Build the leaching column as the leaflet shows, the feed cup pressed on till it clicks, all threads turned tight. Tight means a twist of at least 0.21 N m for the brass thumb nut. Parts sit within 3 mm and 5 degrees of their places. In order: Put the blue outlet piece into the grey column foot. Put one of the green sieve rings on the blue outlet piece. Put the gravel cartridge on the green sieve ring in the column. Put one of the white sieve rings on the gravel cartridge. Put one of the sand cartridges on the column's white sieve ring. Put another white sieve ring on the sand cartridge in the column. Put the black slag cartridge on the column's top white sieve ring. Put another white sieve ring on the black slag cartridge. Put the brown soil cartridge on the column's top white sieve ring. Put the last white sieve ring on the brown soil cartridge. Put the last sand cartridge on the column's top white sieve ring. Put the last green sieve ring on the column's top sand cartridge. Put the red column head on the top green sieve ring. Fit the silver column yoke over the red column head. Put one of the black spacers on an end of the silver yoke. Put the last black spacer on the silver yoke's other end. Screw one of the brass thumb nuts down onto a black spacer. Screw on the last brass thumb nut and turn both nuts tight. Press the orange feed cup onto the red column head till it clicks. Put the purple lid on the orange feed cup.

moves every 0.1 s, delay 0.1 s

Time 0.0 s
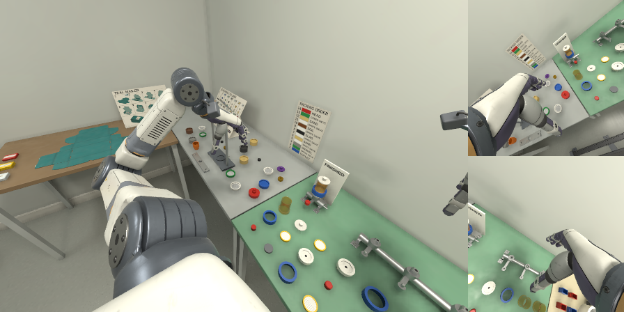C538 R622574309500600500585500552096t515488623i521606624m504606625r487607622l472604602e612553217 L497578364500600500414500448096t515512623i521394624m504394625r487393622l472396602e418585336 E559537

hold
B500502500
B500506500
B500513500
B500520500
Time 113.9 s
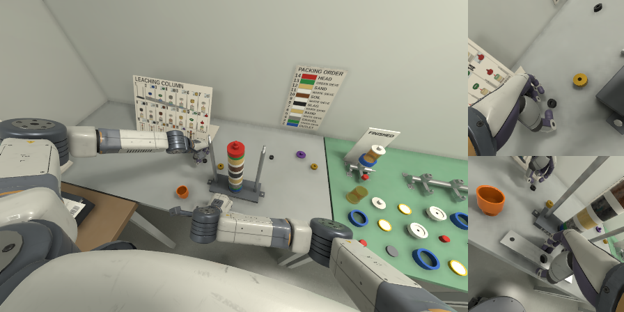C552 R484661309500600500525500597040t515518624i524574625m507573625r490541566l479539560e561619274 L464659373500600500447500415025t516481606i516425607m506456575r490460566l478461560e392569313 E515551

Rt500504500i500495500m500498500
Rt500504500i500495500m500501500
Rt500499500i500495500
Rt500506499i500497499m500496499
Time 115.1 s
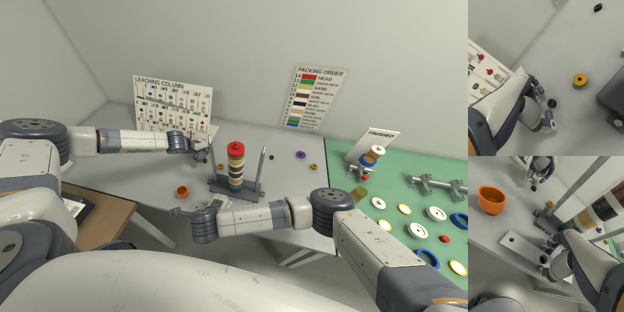C552 R484661309500600500524500597031t515523624i524568625m506568625r490540560l479540554e560599293 L464659373500600500447500415025t516481606i516425607m506456575r490460566l478461560e392569313 E515551

Rr500501497l500501498e485457524
Re482456521
Re484464515
R501500500r500501499l500501499
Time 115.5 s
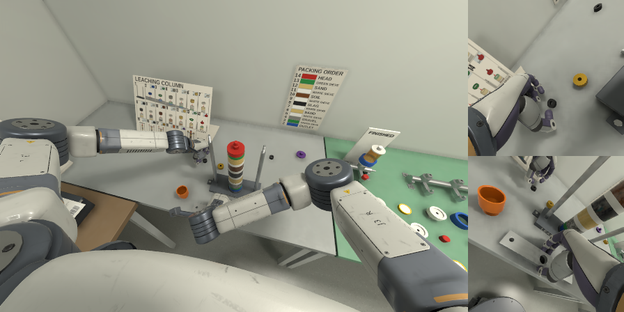C552 R484661309500600500524500597031t515523624i524568625m506568625r490541557l478541552e554583301 L464659373500600500447500415025t516481606i516425607m506456575r490460566l478461560e392569313 E515551

hold
hold
Rr499501499l500500499
hold
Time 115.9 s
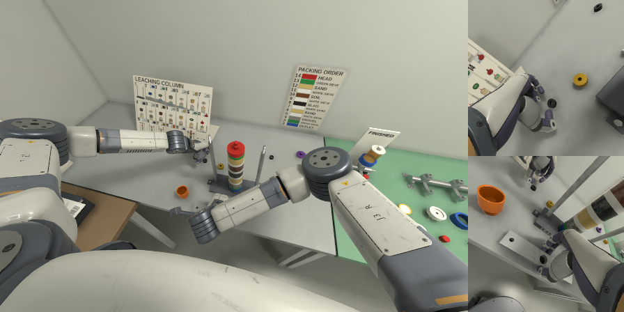C552 R484661309500600500524500597031t515523624i524568625m506568625r490542556l478542551e553582302 L464659373500600500447500415025t516481606i516425607m506456575r490460566l478461560e392569313 E515551

R499497501
R500487502e505500500
R501474504e512502499
R503457506e520505498
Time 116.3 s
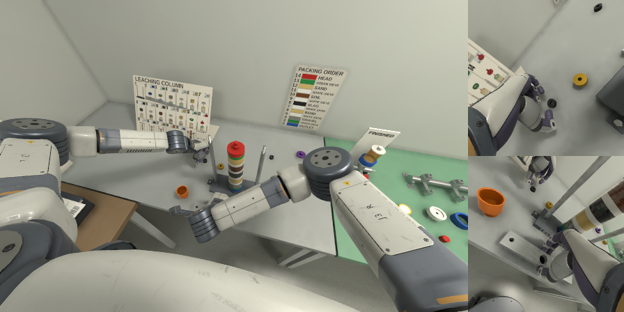C552 R485655310500600500524500597031t515523624i524568625m506568625r490543556l478542551e555582301 L464659373500600500447500415025t516481606i516425607m506456575r490460566l478461560e392569313 E515551

R504446509e522509496
R504441511e518511495
R503438512500501500500e511508496
R501438511e503491503
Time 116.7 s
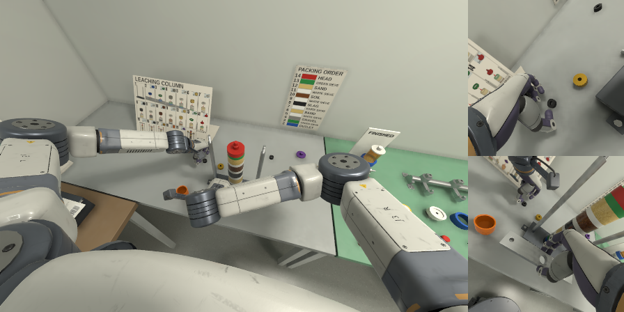C552 R486632314500600500525501597031t515523624i524568625m506568625r490543556l478542551e562585300 L464659373500600500447500415025t516481606i516425607m506456575r490460566l478461560e392569313 E515551

R499438509e497469511
R495438508500500500500e494446517
R495438509e494433516
R499439513e501424512
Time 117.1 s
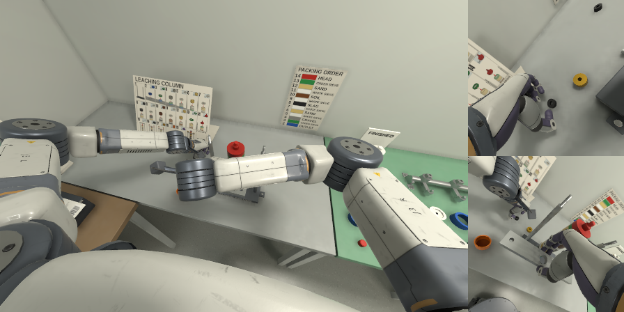C552 R485611317500600500525501597031t515523624i524568625m506568625r490543556l478542551e561568305 L464660373500600500447500415025t516481606i516425607m506456575r490460566l478461560e392569313 E515551

R505441518e508422505 Le500501500
R515445524e519424497
R523450529499500500500e526429490
R532462531e533449487
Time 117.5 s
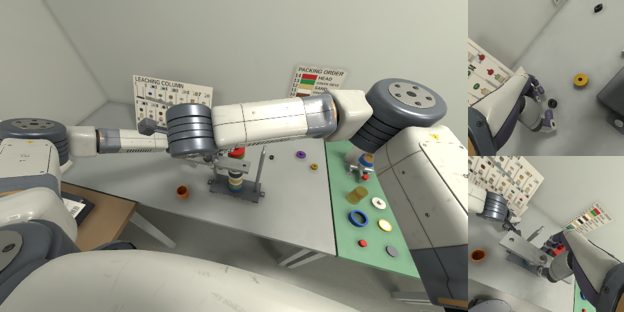C552 R491588327500600499525501597031t515523624i524568625m506568625r490543556l478542551e567539305 L464659373500600500447500415025t516481606i516425607m506456575r490460566l478461560e392569313 E515551

R533471530e533471488
R528482524e527491492
R520490517e517498495
R512495510e511500497
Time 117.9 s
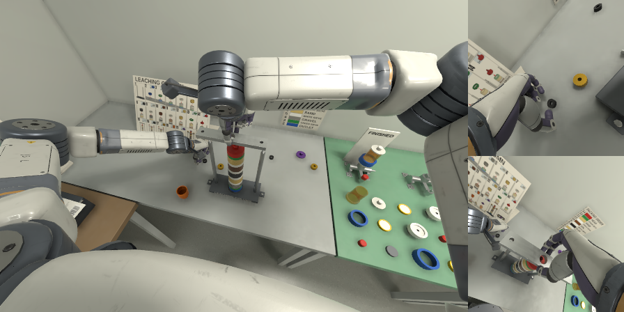C552 R500582335500600498525502597031t515523624i524568625m506568625r490543556l478542551e577532301 L464659373500600500447500415025t516481606i516425607m506456575r490460566l478461560e392569313 E515551

R506497505e506499498
R502499502e502499499
hold
hold
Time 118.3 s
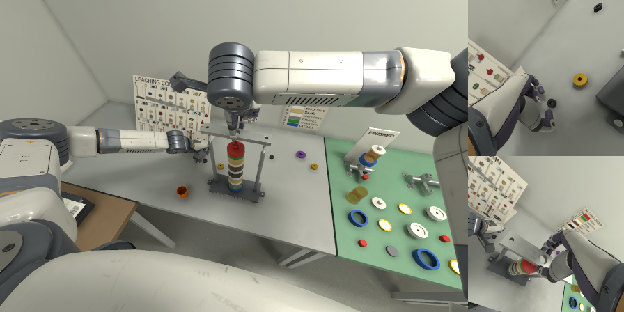C552 R502581337500600499525501597031t515523624i524568625m506568625r490543556l478542551e579532301 L464659373500600500447500415025t516481606i516425607m506456575r490460566l478461560e392569313 E515551

R500499500
hold
R500505500
R500514501
R500518501
R500513501500501500500
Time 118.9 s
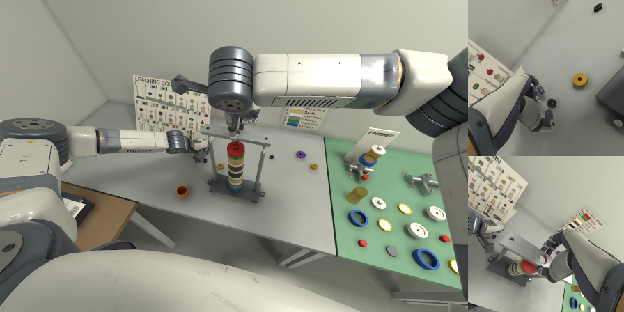C552 R502584337500600499525501597031t515523624i524568625m506568625r490543556l478542551e579534301 L464659373500600500447500415025t516481606i516425607m506456575r490460566l478461560e392569313 E515551

R500508500
R500506499
R500504499
hold
